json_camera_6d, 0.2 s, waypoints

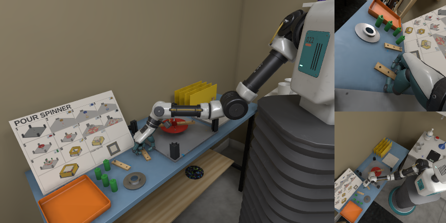R -105 196 908, 5 90 43, -88 24 -40, 17, tips 17 24 107, 17 69 108, 6 44 74, -10 40 66, -21 39 60. Base. Camera 573, -5 -90 -44
{"arm": {"position": [-0.105, 0.196, 0.908], "rotation": [0.464, 0.362, -0.808, -0.884, 0.241, -0.400], "gripper": 0.017, "thumb": [0.017, 0.024, 0.107], "index": [0.017, 0.069, 0.108], "middle": [0.006, 0.044, 0.074], "ring": [-0.010, 0.040, 0.066], "little": [-0.021, 0.039, 0.060]}, "base": [0.000, 0.000, 0.000]}

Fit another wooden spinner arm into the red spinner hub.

{"arm": {"position": [-0.105, 0.204, 0.912], "rotation": [0.464, 0.363, -0.808, -0.885, 0.239, -0.400], "gripper": 0.018, "thumb": [0.017, 0.024, 0.107], "index": [0.017, 0.070, 0.108], "middle": [0.006, 0.044, 0.074], "ring": [-0.010, 0.040, 0.066], "little": [-0.021, 0.039, 0.060]}, "base": [0.000, 0.000, 0.000]}
